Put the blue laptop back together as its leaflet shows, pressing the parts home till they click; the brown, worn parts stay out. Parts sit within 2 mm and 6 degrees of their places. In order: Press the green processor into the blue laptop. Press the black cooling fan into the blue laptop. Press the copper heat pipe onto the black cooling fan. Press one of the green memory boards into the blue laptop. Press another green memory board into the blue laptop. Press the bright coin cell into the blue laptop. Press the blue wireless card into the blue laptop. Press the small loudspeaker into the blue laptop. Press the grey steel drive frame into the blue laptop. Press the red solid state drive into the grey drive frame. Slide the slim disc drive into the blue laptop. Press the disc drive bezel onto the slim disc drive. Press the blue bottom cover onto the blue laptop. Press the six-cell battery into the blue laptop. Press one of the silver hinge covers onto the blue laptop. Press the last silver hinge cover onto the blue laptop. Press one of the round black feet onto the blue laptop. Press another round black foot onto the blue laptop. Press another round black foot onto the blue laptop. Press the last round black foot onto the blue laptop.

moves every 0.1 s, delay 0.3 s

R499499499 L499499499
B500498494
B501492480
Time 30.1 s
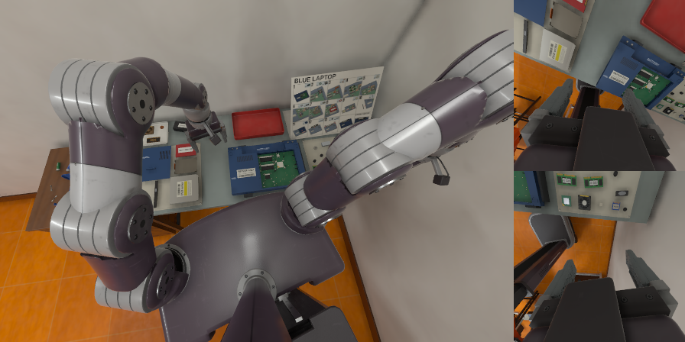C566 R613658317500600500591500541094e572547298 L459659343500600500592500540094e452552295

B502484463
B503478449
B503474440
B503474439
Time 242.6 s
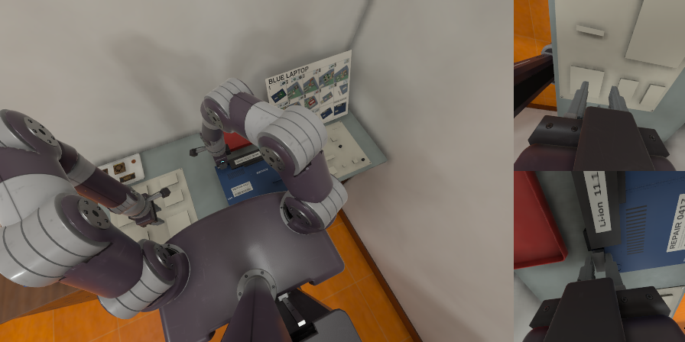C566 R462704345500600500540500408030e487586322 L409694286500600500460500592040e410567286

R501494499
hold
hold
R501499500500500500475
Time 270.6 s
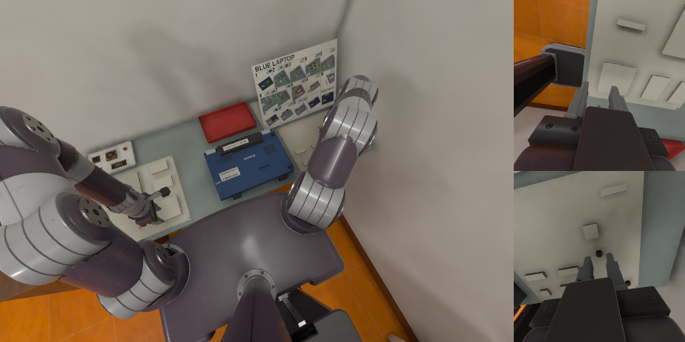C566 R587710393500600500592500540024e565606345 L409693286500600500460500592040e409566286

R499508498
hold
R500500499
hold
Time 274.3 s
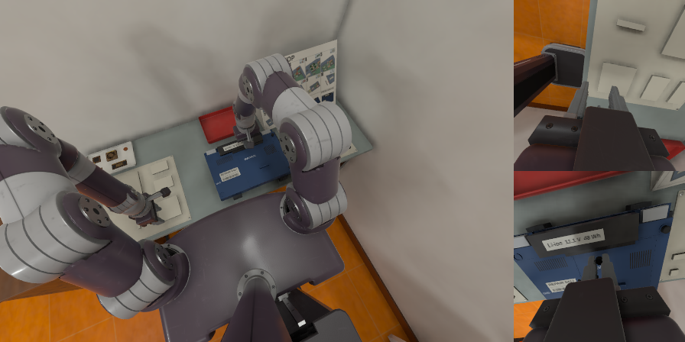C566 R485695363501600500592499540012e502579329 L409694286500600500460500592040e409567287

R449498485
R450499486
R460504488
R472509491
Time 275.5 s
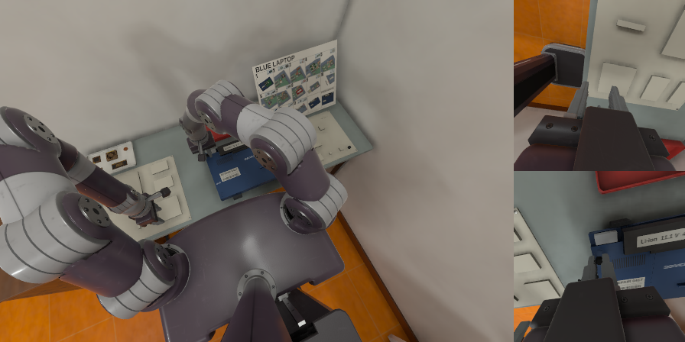C566 R447697352500600500592500540012e483587322 L409694286500600500460500592040e409567287

R502499500
hold
hold
hold
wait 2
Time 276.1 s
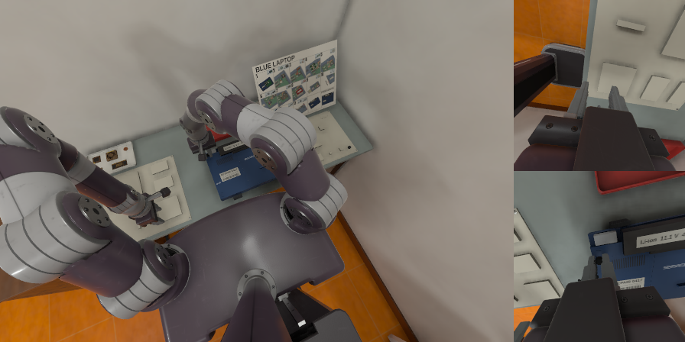C566 R447697352500600500592500540012e483587322 L409694286500600500460500592040e409567287

hold
R501506498
R500513497
R500513498
R501509499
R501504499
R501501499
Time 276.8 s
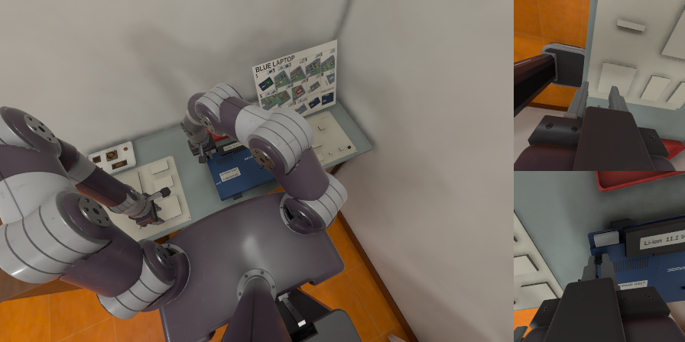C566 R447701351501600500592499540012e482591323 L409694286500600500460500592040e409567287

hold
R501500500500499501500
hold
R501500499500500500500
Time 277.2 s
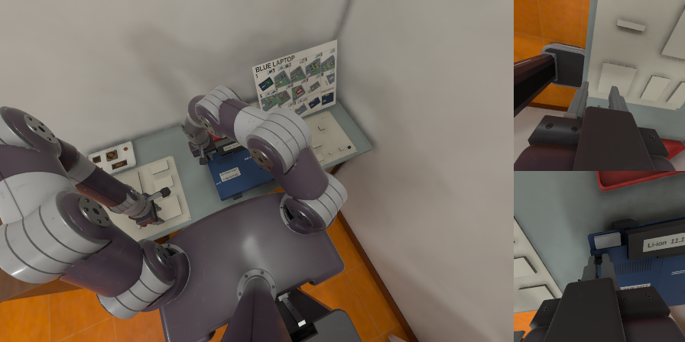C566 R447703351500600500592500540012e481592323 L409694286500600500460500592040e409567287

hold
hold
R501500499500500500510
R501500500500500500507
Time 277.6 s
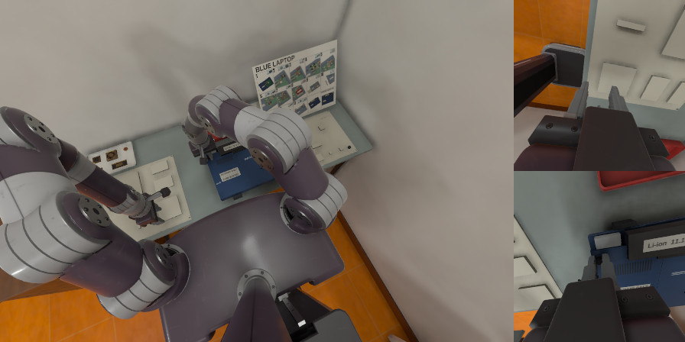C566 R447703351500600500592500540012e481592323 L409694286500600500460500592040e409567287

hold
hold
R501498499
R502494499
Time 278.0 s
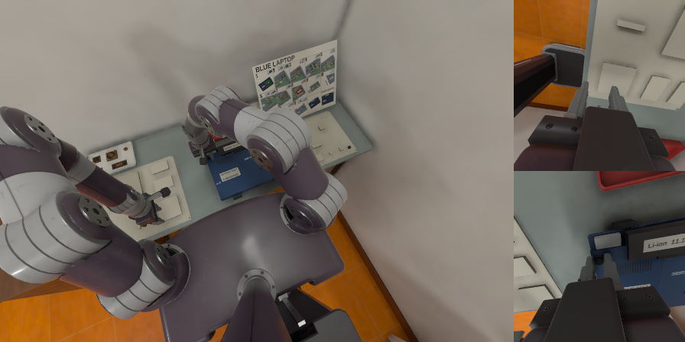C566 R447703351500600500592500540019e482592323 L409694286500600500460500592040e409567287

R502491499
R501493499
R500496500
hold
hold
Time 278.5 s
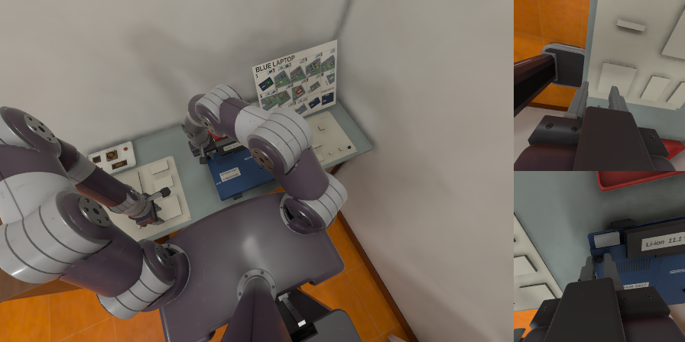C566 R447701351500600500592500540019e482590322 L409694286500600500460500592040e409567287

hold
R502499499500500500481
hold
hold
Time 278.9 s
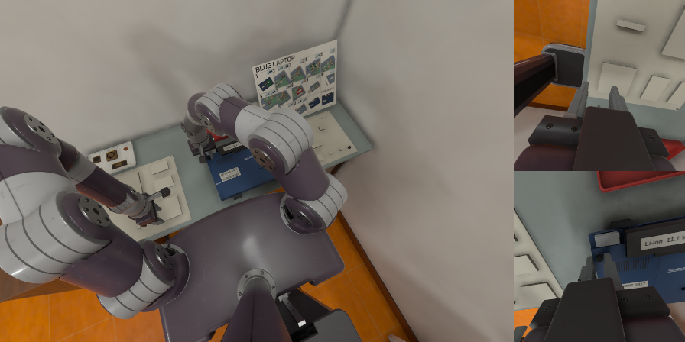C566 R447700351500600500592500540019e482590322 L409694286500600500460500592040e409567287

hold
R500501500
R500505500
R501508500
R501509500
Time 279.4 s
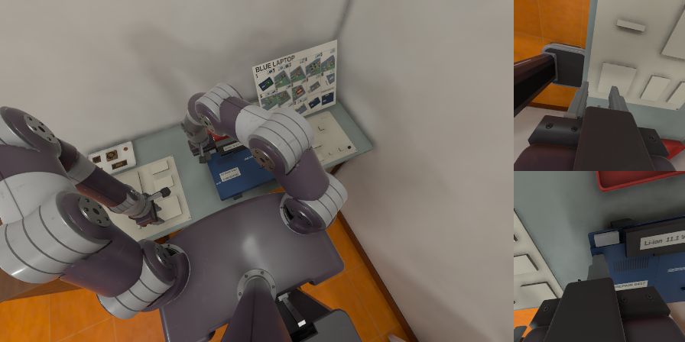C566 R447700351500600500592500540000e482590322 L409694286500600500460500592040e409567287

R501510500
hold
hold
R502503500
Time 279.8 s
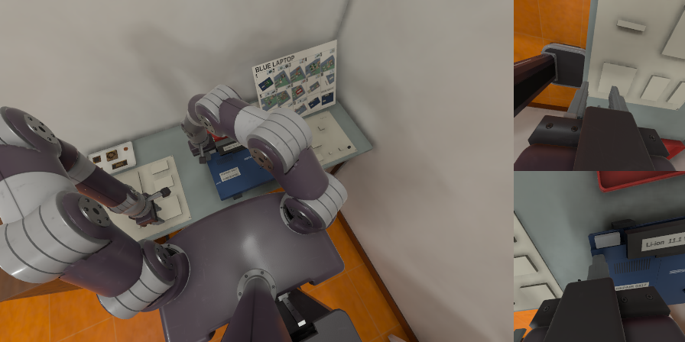C566 R446701353500600500592500540000e481591324 L409694287500600500460500592040e409567288

R504497500500500500532 L499499503
R517492501500498500500 L493499510
R533489503500496501500e519483501 L486498519
R546493504500494501500e526485504 L480498526
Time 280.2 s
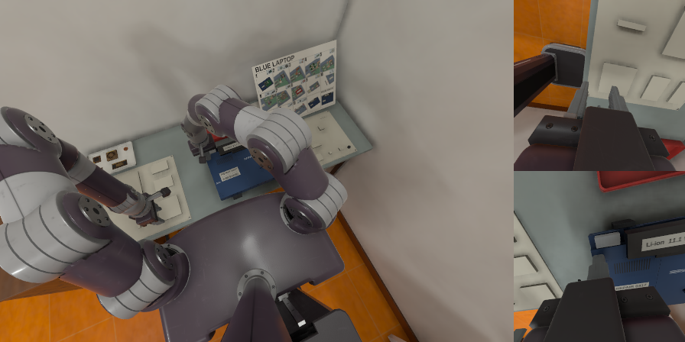C566 R447701352500600500592500540000e482590323 L409694286500600500460500592040e409567287

R553497505500493500500 L476498531
R556499506500492499500 L479499528
R556500506500492499500 L485499520
R556499505500492499500 L492499510
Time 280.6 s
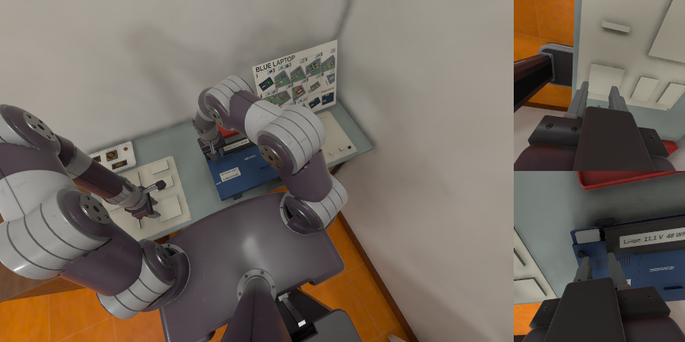C566 R462699354499600500589501546032e492584325 L402694296500600500460500592040e407568289

R556499505500493499500
R557499505501493499500
R556499506501492499500
R556499506500492499500
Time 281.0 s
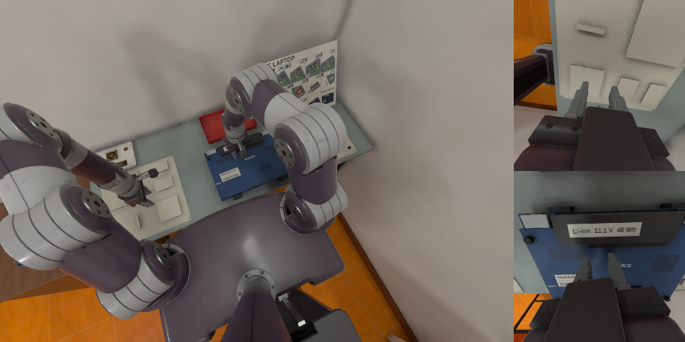C566 R486699356499600500582501557032e506580328 L396694302500600499460501592040e407569290

R556500506500493499500
R556500506500493499500
R556499506500492499500
R555499506500492499500
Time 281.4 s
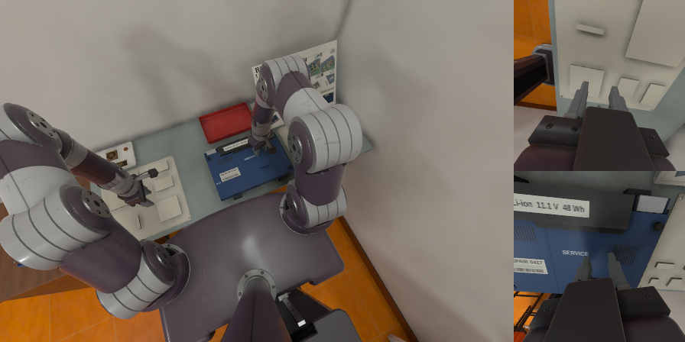C566 R509699360499600500576501565032e520578332 L396694303500600500460500592040e406569290

R555499506500492499500
R556499506501492498500
R556499506501493498500
R556499506500493499500
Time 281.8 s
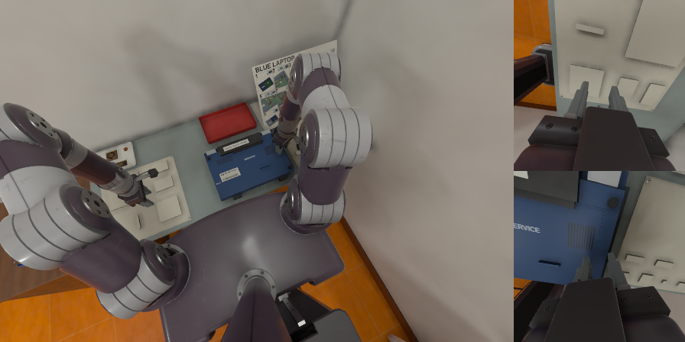C566 R533699363498600499568501574032e536578334 L396694303500600500460500592040e406569290

R556499507500492499500
R556500507500492499500
R556499506500493498500 L500499499
R555499506501493498500
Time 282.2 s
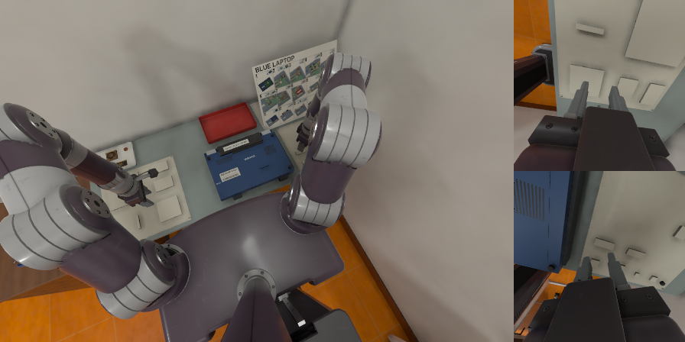C566 R557699366498600500559501581032e551580334 L396694303500600500460500592040e406569290

R556499506501492499500
R556499506500492499500
R555499507500493499500
R553503506500493499500
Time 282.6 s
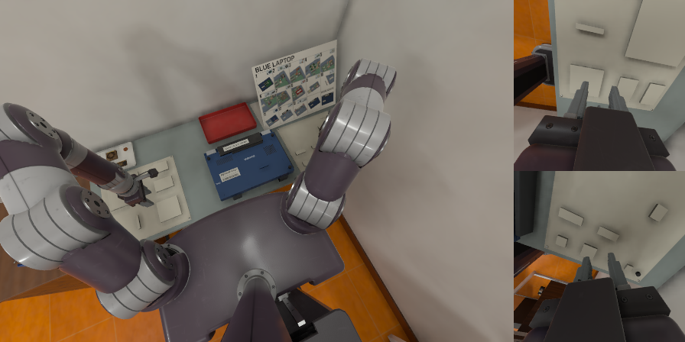C566 R581699369499600500549501587032e565585333 L396694303500600500460500592040e406569290

R548509505500493499500
R532517503
R515521501501498498500
R504514500
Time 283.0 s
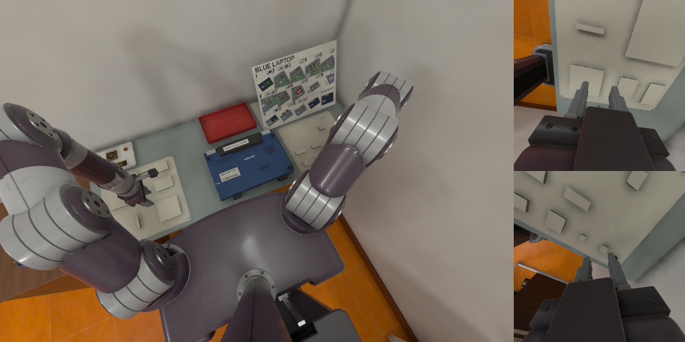C566 R604700372499600499539501592032e576595333 L396694303500600500460500592040e406569290

hold
hold
R500499499
hold
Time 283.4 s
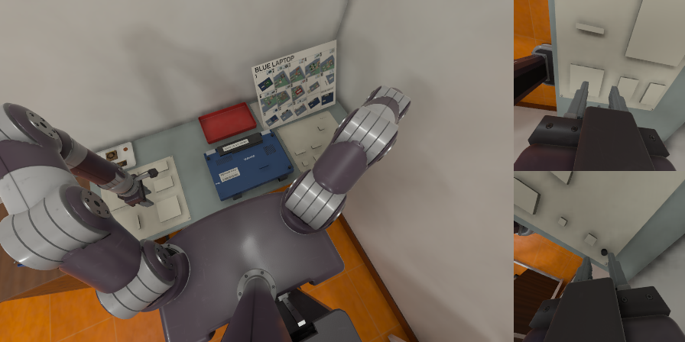C566 R610707373500600500536500593032e578601333 L395694302500600500460500592040e406569290

hold
hold
L499500498
hold
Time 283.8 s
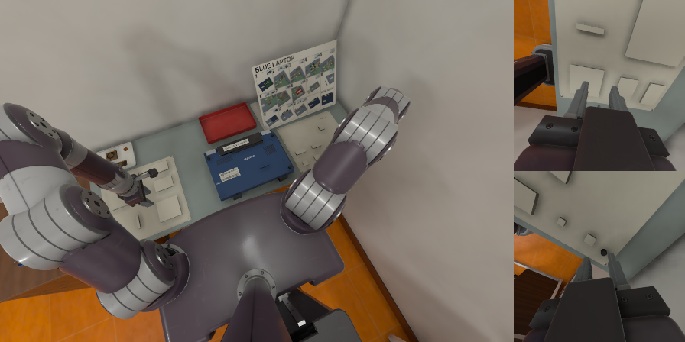C566 R610707373500600500536500593032e579601334 L396694303500600500460500592040e406569290

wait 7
R499498498
hold
R499498499
hold
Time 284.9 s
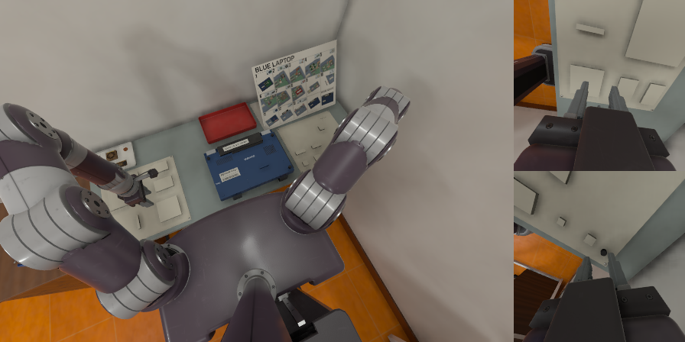C566 R610707373500600500536500593032e579601334 L395694302500600500460500592040e406569290

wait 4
R502507502500500500492
R505515505
R504516504
R502512502
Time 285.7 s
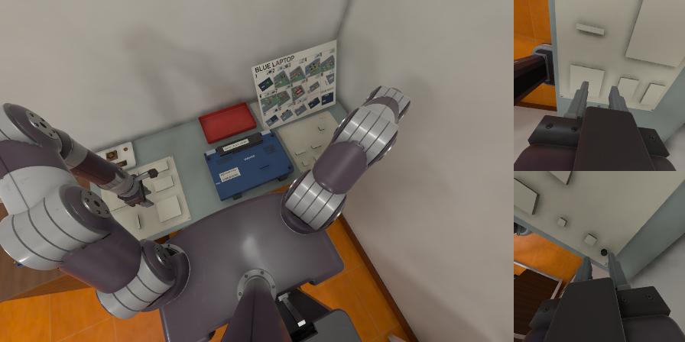C566 R610707373500600500536500593032e579603334 L395694302500600500460500592040e406569290

R500509500
R499507499
R500503499
hold
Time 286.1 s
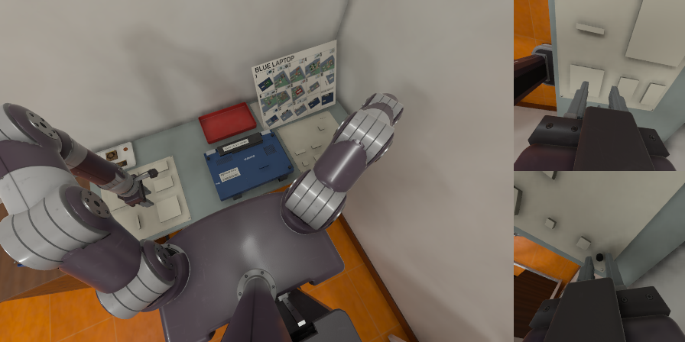C566 R611714375500600499536501593024e579610335 L395694302500600500460500592040e406569290

R500499499
R499499499500500500483
hold
R500498499
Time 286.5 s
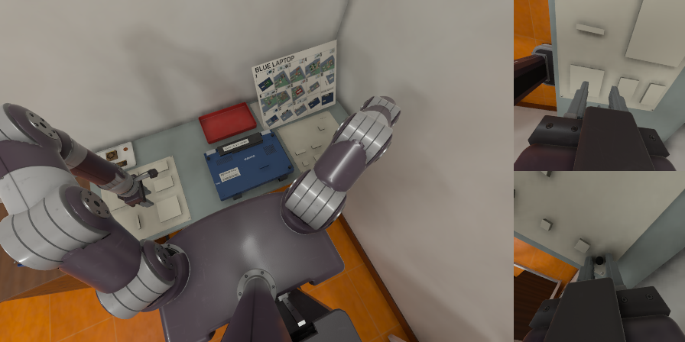C566 R612716375500600500536500593024e580611335 L395694302500600500460500592040e406569290

hold
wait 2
R499484499
R498468498
R492458495500501500500
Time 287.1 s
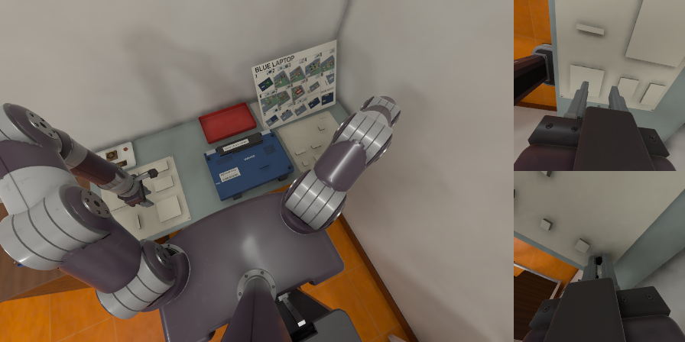C566 R612716375500600499536500593012e580611335 L395694302500600500460500592040e406569290

R483457492500503501500e487459492
R468471485500505501500
R456487480499506501500 L499500499
R450496477499507501500
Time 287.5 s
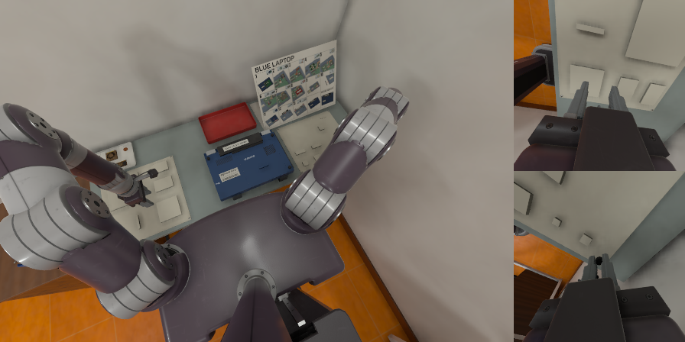C566 R610703374501600501538499593012e576595333 L395694302500600500460500592040e405569290

R449498477499508501500
R449498477499508501500
R450498477499507501500
R450498476500507501500
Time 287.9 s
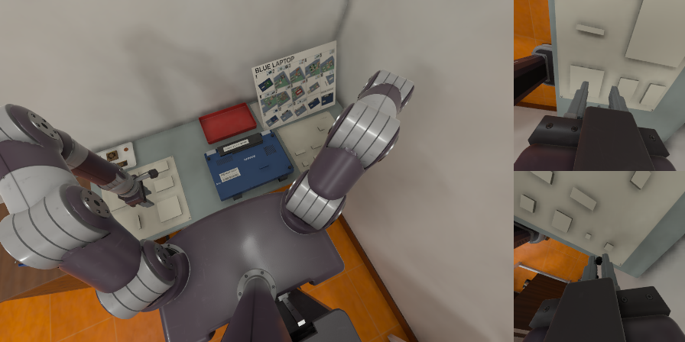C566 R591698366501600501547499589012e566584330 L395695302500600500460500592040e406570290

R450498477500507501500
R450498477499507501500
R450499477499508501500
R450499476500508501500e470493492
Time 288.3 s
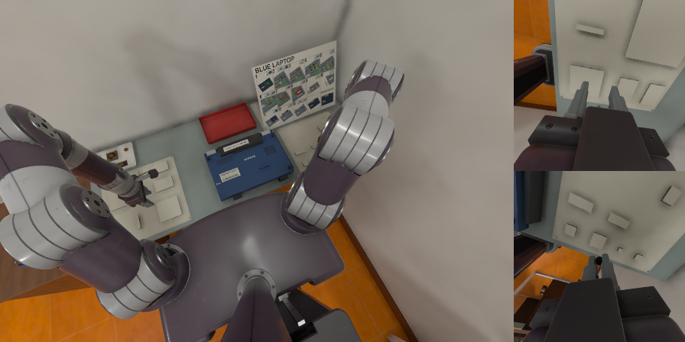C566 R570697357501600501556499583012e555577327 L395695302500600500460500592040e406570290

R450499476500507501500
R450498476500507501500
R450498477500508502500
R451499477499508502500
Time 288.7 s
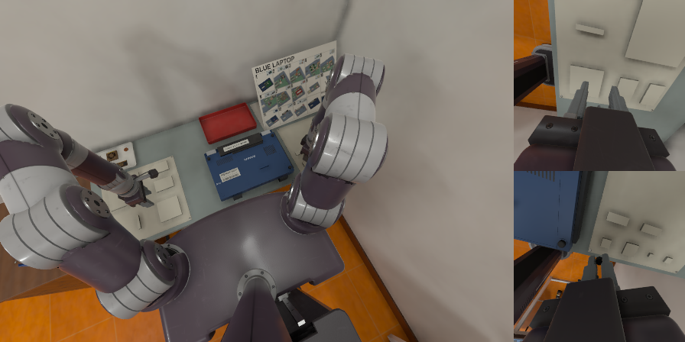C566 R549697347501600500565499576012e542573324 L395695302500600500460500592040e406570290

R451499478499507501500
R451498478499507501500e464498487
R451498477500507501500e464498484
R451498477500507501500e464499484
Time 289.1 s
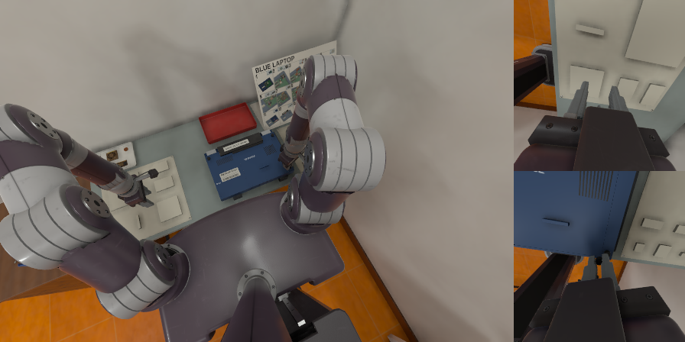C566 R528696338501600500574499568012e527570322 L396695303500600500460500592040e406570291

R451498478499508501500e464500483
R451499478499508501500e465501482
R451499478499507501500e468501479
R451498478500507501500e471502477
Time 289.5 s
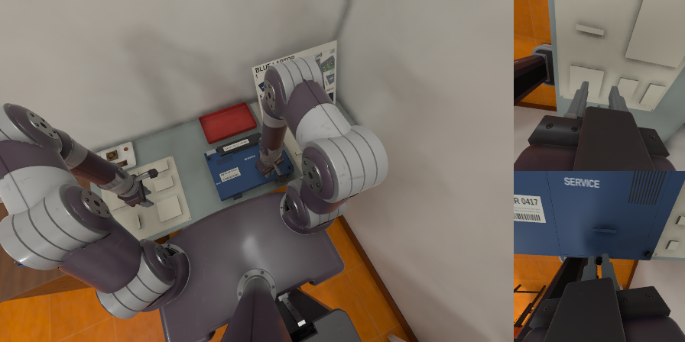C566 R506695329501600501580499560012e511570316 L396695303500600500460500592040e406569291

R451498477500508501500
R450498477499508501500
R452499478499507501500
R461504483499505501500
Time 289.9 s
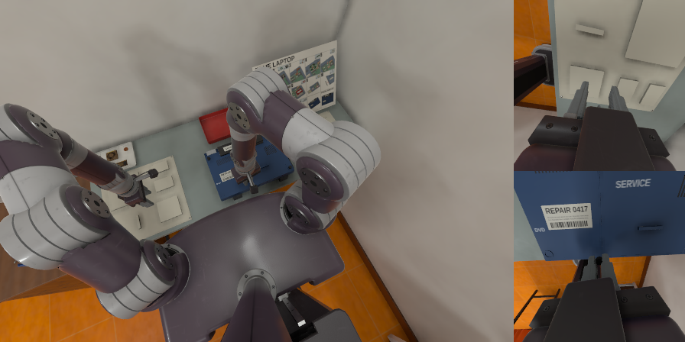C566 R485695320501600501587499550012e497570306 L396694302500600500460500592040e406569290

R473509488499504501500
R487507493
R497502497
hold
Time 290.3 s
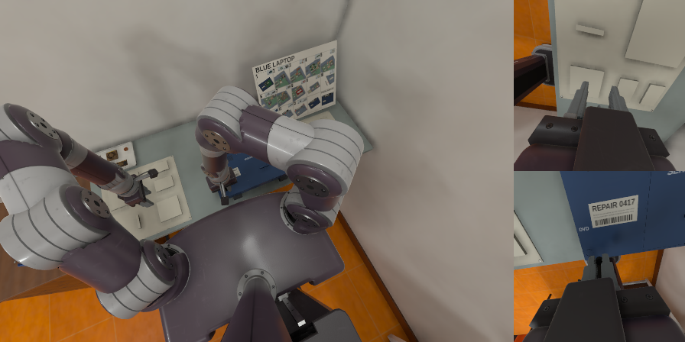C566 R467696312501600500591499541012e488574301 L396694303500600500460500592040e407569291

hold
R501500499
hold
hold
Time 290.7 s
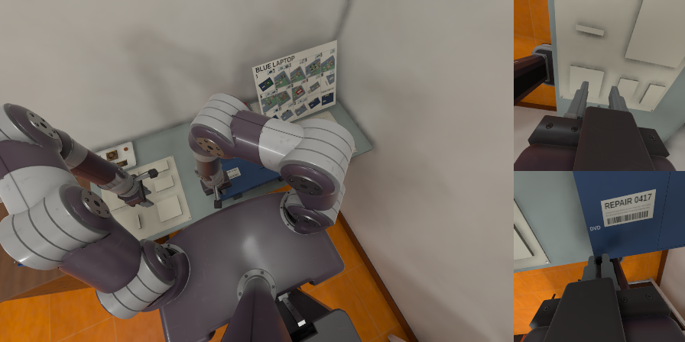C566 R464697310500600500591500540012e487574300 L396694303500600500460500592040e406569290

R502500500
hold
hold
R501500499
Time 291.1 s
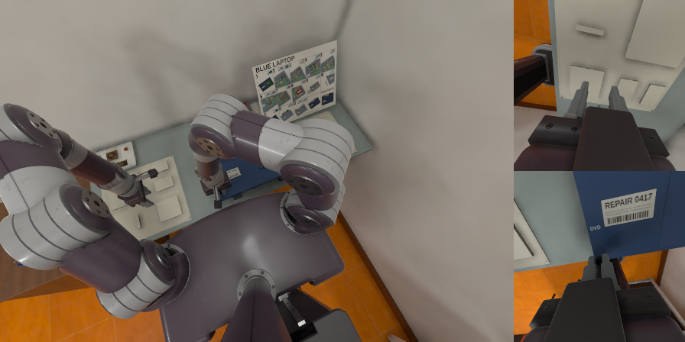C566 R465698310500600500591500540012e487575300 L396694303500600500460500592040e406569290

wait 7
R502499500
hold
hold
hold
hold
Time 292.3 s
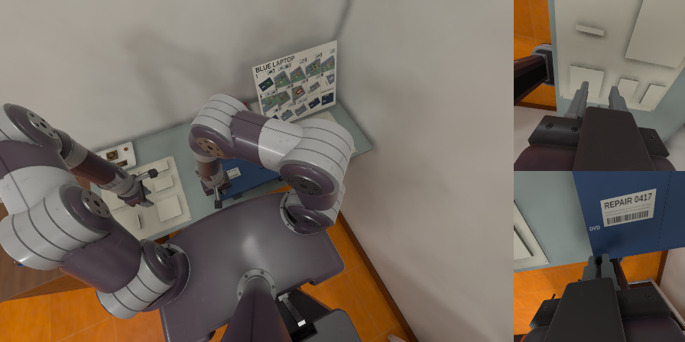C566 R465698310500600500591500540012e487575301 L396694303500600500460500592040e406569290

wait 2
R501507499500501501500
R501514499
R501513499
R500508500
hold
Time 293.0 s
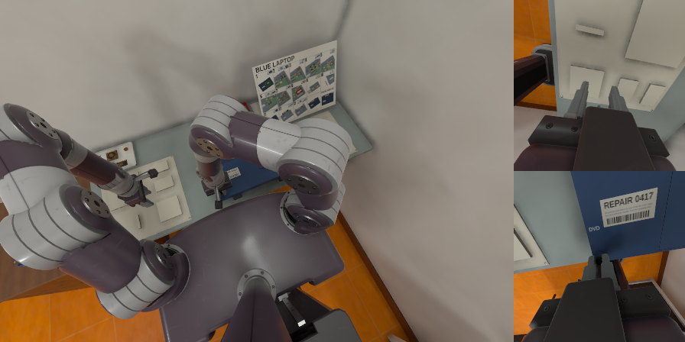C566 R465701310500600500592500540012e486577301 L396694303500600500460500592040e406569290

hold
hold
R501499500500500500510
R501499500500500500507
hold
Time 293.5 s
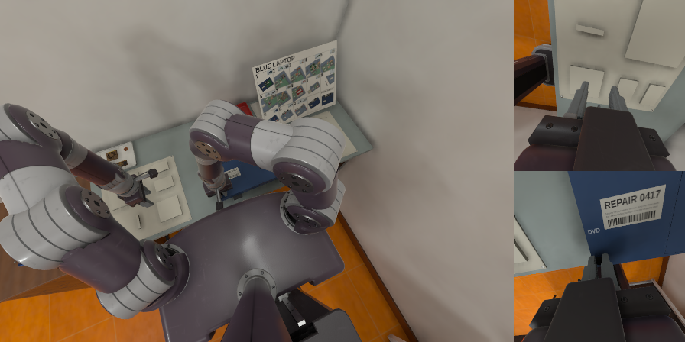C566 R465703310500600500592500540012e485579302 L396694303500600500460500592040e406569290

hold
R501499499
R501495499
R501491499
R501492499
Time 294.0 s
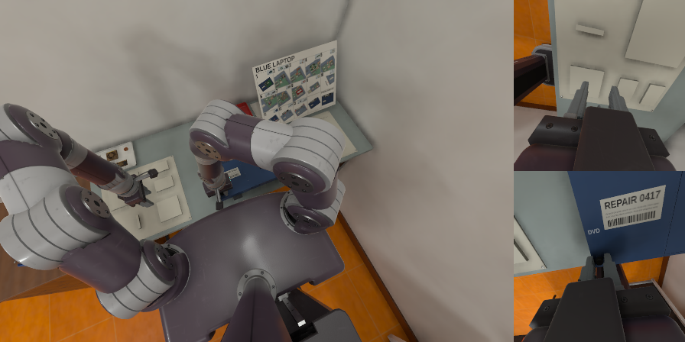C566 R465703310500600500592500540019e485579302 L396694303500600500460500592040e406569290

R501495500
R501498500
hold
R501500499500500500481
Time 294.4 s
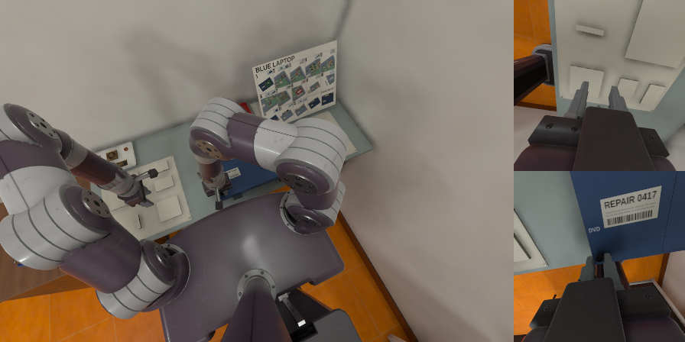C566 R465700310500600500592500540019e486577301 L396694303500600500460500592040e406569290

hold
hold
hold
hold
